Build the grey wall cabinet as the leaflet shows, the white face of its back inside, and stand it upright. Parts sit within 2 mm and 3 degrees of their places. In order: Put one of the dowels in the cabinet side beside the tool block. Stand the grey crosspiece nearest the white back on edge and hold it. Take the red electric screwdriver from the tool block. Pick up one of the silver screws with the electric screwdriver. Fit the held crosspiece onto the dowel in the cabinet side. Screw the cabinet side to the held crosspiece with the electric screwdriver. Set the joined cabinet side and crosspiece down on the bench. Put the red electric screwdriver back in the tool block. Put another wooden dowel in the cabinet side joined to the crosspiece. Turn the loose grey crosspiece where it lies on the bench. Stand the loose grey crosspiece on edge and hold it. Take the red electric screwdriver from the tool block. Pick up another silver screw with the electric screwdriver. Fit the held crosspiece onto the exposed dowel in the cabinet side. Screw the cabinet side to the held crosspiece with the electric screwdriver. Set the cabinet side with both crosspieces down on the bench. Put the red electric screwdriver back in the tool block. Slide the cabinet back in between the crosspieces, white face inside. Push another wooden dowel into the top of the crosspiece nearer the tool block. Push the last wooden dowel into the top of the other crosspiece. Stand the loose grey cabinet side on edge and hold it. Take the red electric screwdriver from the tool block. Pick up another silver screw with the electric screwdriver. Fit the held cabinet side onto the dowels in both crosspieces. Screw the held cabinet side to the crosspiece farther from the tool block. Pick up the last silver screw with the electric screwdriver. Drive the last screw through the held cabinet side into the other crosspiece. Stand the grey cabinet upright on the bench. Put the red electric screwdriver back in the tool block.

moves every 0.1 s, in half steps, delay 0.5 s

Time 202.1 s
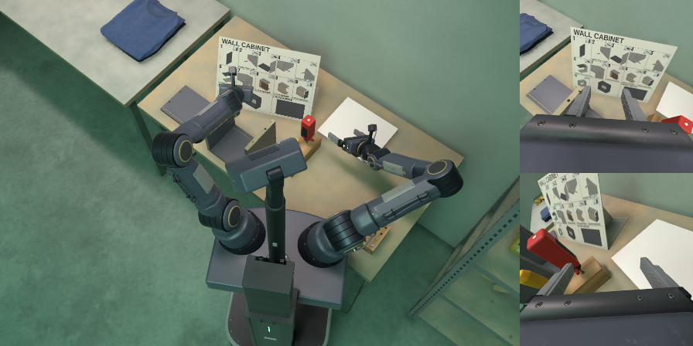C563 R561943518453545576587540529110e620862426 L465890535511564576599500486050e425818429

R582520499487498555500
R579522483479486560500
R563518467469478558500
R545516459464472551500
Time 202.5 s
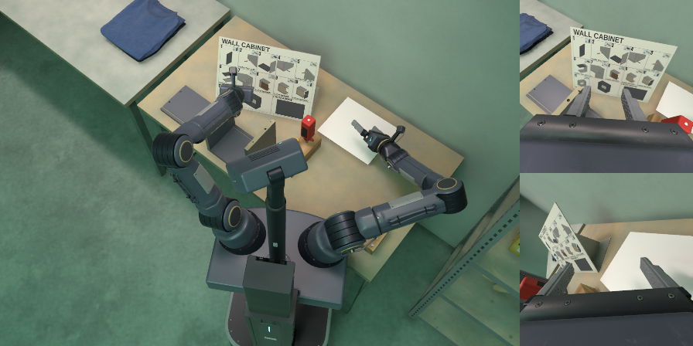C563 R583947527456529585573567515110e628880420 L465890535511564576599500486050e425818429

R528518463466474538500
R513526473473482526500
R502534489485490514500
R493540500
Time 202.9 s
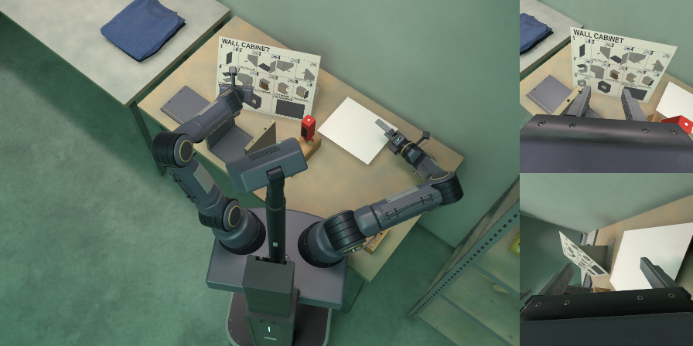C563 R600952526441519579539592507110e626882427 L465890535511564576599500486050e425817429

R491532504
R495518501
R497508501
hold
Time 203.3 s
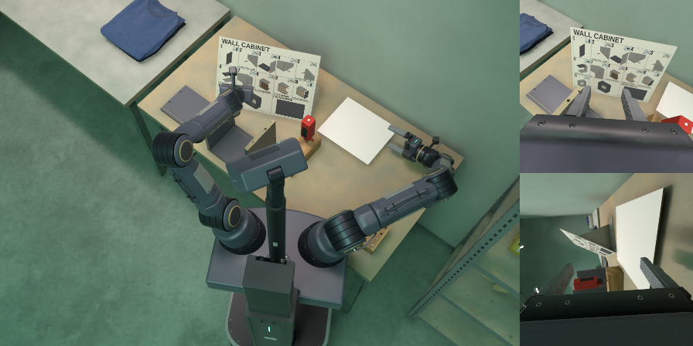C563 R606957519425518564514598489110e625889434 L465890535511564576599500486050e425817429

hold
hold
hold
hold
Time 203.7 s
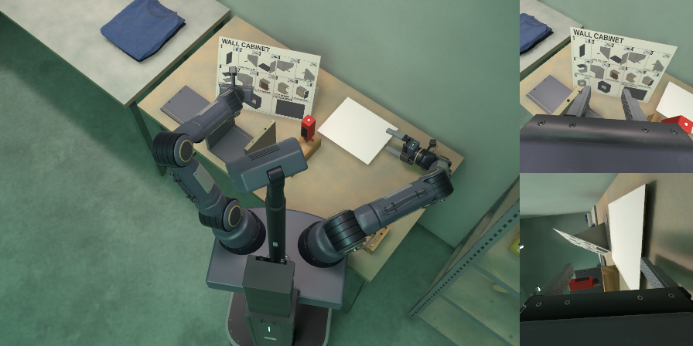C563 R605963520424517563513598489110e624895436 L465890535511564576599500486050e425817429

R498496499
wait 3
R496500500
R496504500
R492510502
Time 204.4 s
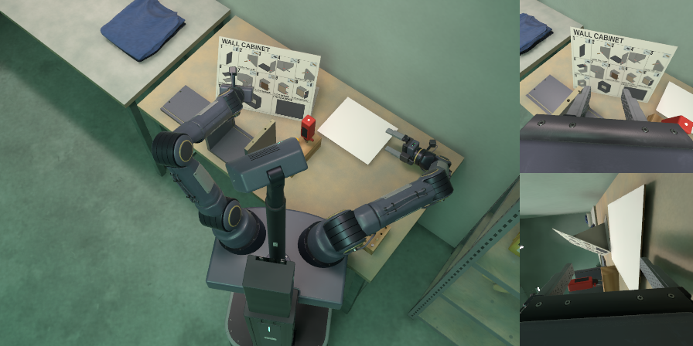C563 R605964520424518563513598489110e624896436 L465890535511564576599500486050e425817429

R491512504
R487508506
R485504510
R481500512
R481498512500500500460
R486498508500500500460
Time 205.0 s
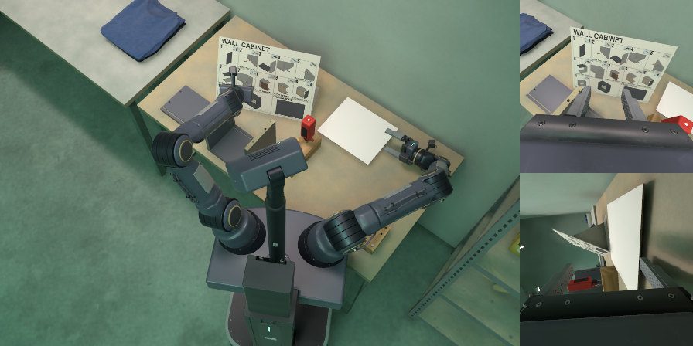C563 R604965521424518563513598489110e624897437 L465890535511564576599500486050e425817429

R494498503499500497460
hold
R497498498499500497460
R498498499497500498460
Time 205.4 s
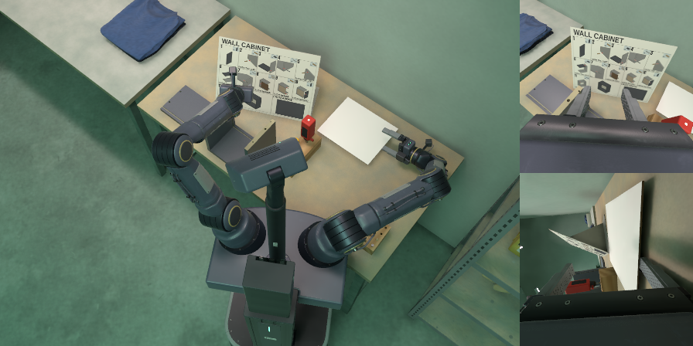C563 R602966523424518563514598489110e623898438 L465890535511564576599500486050e425817429

R498498499497500498460
R498498499499500497460
R498496499499500497460
R498496499498500496471
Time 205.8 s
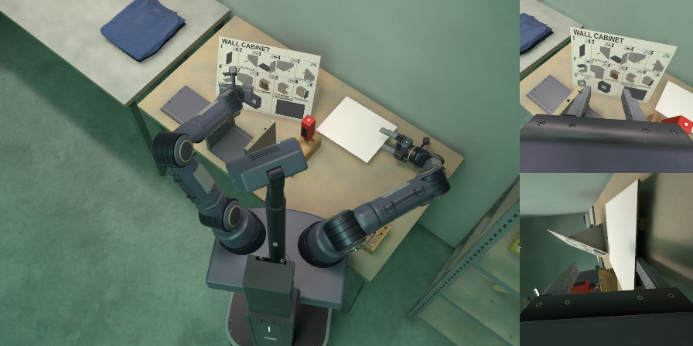C563 R600966524425519563515598488087e622897439 L465890535511564576599500486050e425817429

hold
R499498497499500497500
R499498497498500496500
hold
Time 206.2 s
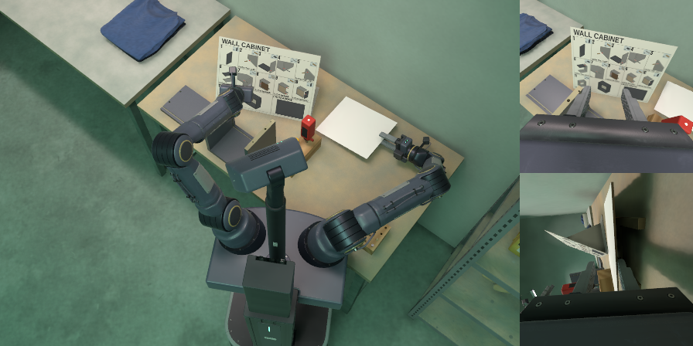C563 R600967524425521563516598487029e622896440 L465890535511564576599500486050e425817429

hold
R498500499498500499500
hold
hold
